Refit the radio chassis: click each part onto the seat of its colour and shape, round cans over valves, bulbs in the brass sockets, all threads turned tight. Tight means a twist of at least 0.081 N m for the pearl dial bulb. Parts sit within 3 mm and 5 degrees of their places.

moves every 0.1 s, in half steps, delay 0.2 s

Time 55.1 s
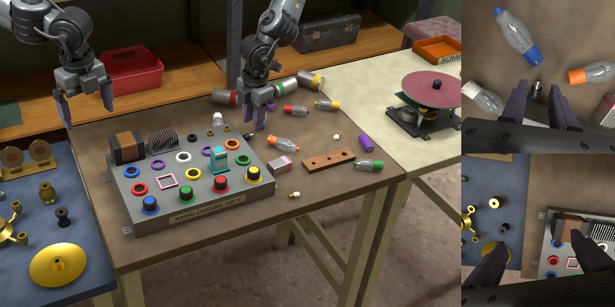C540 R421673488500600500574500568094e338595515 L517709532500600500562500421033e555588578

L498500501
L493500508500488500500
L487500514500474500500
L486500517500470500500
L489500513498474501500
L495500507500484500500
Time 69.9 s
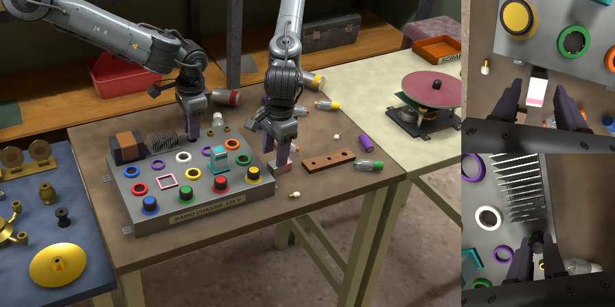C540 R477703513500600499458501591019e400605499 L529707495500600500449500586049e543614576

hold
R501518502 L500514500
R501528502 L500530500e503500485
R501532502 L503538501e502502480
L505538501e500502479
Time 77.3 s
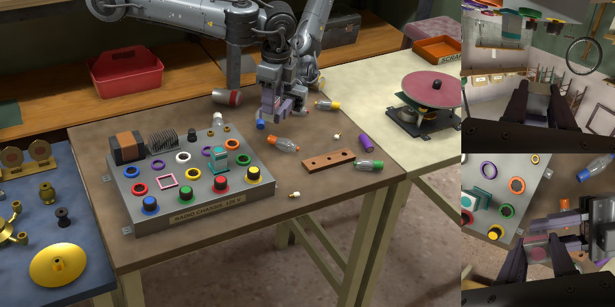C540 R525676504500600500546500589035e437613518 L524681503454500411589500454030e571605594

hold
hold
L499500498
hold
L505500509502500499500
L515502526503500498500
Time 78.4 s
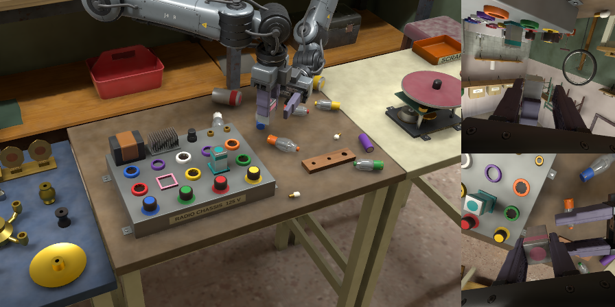C540 R520676500501600500552499585035e432613519 L530682510455520413589501455045e582597602

R394516444498530501500 L536506539556496481500e572438512
R393520442498530501500 L539506540557496479500e562444503
R393522442500530500500 L542506536557494479500
R392526445500530500500 L542506536557492479500
R394532448498530501500 L542506536557492479500
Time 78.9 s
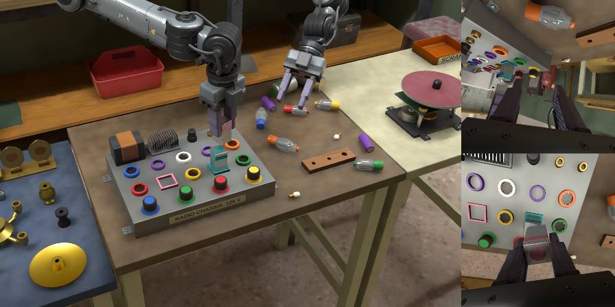C540 R491681484501600501575499566035e414611529 L540683521467570436592507461045e600582605

R405538451498528501500 L542506536556492477500
R420544458501526502500 L541506534554492478500
R444548470501522502500 L537508532551490477500
R472546484498514501500 L534508527545490478500
R487534494498508501500 L525512520536492482500
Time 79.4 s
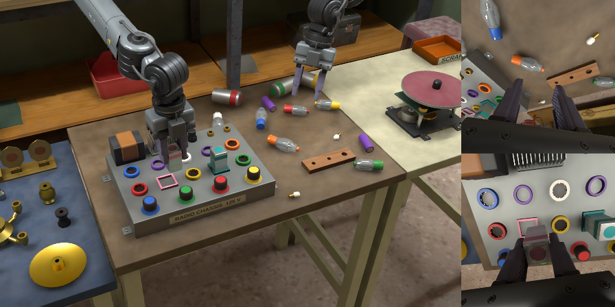C540 R467692472501600501589499545035e411609537 L551685531489597479596505472045e605580599

L517516513527494487500
R501502502 L509514508517496493500
hold
L500502500502498499500
hold
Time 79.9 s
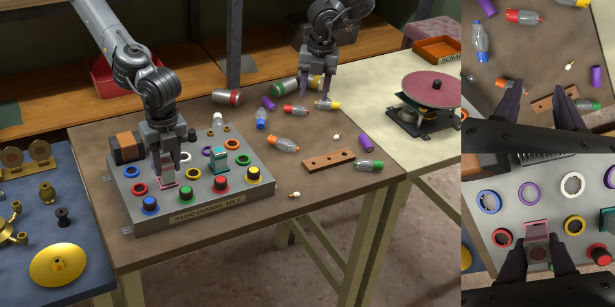C540 R465697471500600500591500542035e410609535 L555687535500600499597500477045e600587592

hold
hold
R500502500
R499504498
R499508498
R500510500
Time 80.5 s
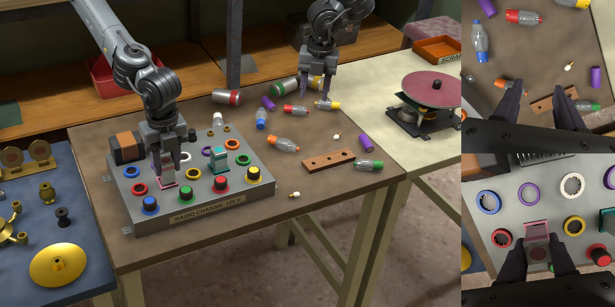C540 R465697471500600500591500542035e411609535 L555687534500600499597500477045e600588592

R500514500e496500489
R500516500e495500487
R500510500
hold
R500510500
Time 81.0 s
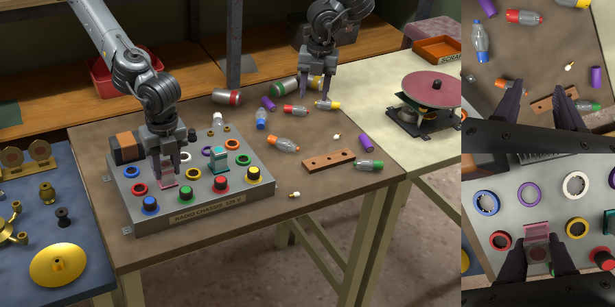C540 R465700471500600500591499542035e410609533 L555687534500600499597500477045e600588592

hold
R500512500
R500518500
R500524500
R500528500 L503500501
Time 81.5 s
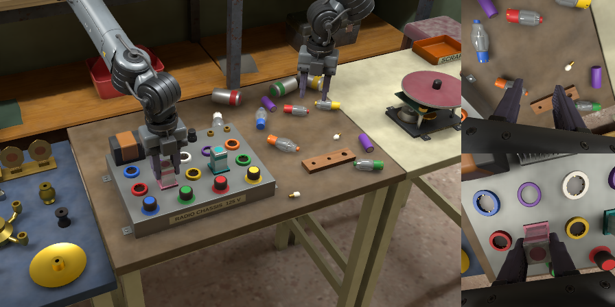C540 R465700471500600500591500542035e410610533 L555687534500600499597500477045e600588592

hold
R501522502
R501514502
R500506500
R500500500
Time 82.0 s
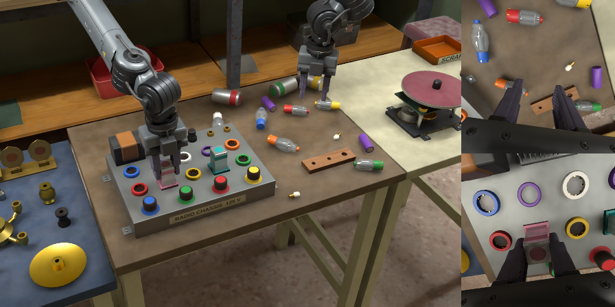C540 R465700471500600500591500542035e410610533 L555688534500600499597500477045e600588592

R500498500
hold
hold
hold
hold
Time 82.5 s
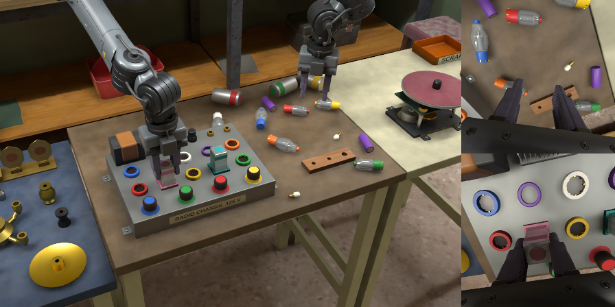C540 R465700471500600500591500542035e410610534 L555687535500600499597500477045e600588592

R500498500500500500513
hold
hold
hold
hold
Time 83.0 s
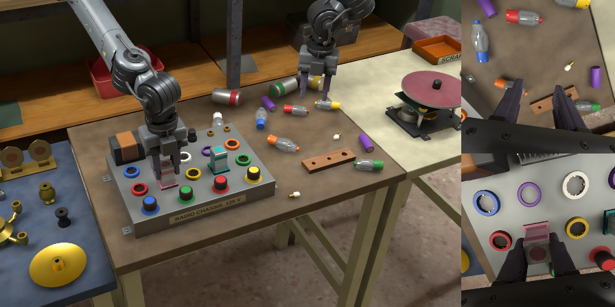C540 R465700471500600500591500542039e410610534 L555687535500600499597500477045e600587592

R500500500
R501488502500496500500 L496502489500492500484
R502466503500492500500 L489502469500480500500
R501450513500480500500 L483506447500466500500
R504448530500466500500 L481510430502452499500
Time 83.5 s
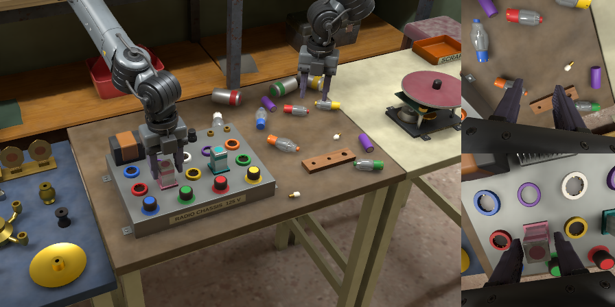C540 R465697472500600500590500544048e410609535 L554687533500600499598500482045e598590591

R506456547500454500500 L478514425502442499500e443554454
R510466561500448500500 L475518424500438500500
R513474566500450500500 L478520425500436500500
R509478564500456500500 L479520427500436500500
R508480553500466500500 L480522429500436500500
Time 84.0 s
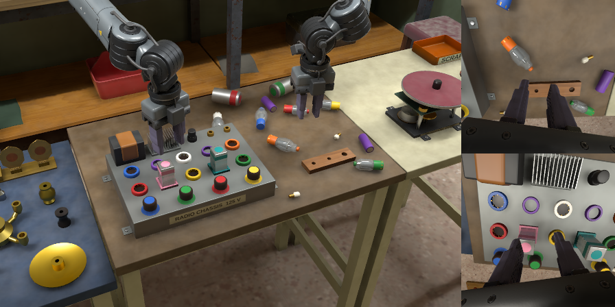C540 R467685484500600500567500574048e400605539 L549691513500600500595500533029e582604579

R506482543502476499500 L480522433500436500500
R504486528502486499500 L481522435499436498500
R504494514500494500500 L481524435499436498500
L482524437497436499500
R501500497 L481524439497434499500e465504456
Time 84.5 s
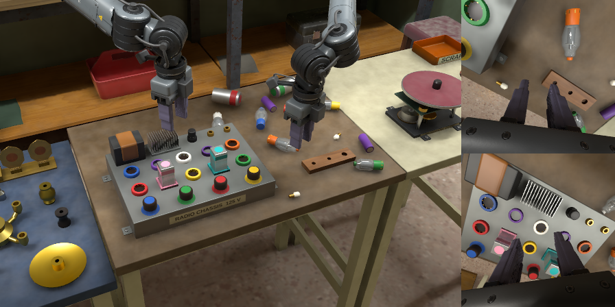C540 R469680495501600500546500589048e393603537 L543698494500600501557499582029e565611567

L482524446500434500500
L485524446500436500500
L487524454499440498500
L490522462497444499500
L491520473497452499500
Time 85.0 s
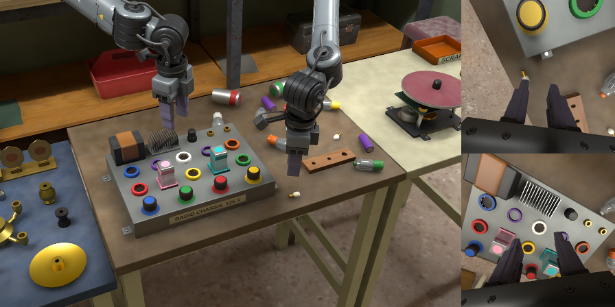C540 R469680495500600500546500589048e393603537 L538705478500600501497499600029e554611555

L495516484499464498500
L498510492500476500500
hold
hold
L501502502
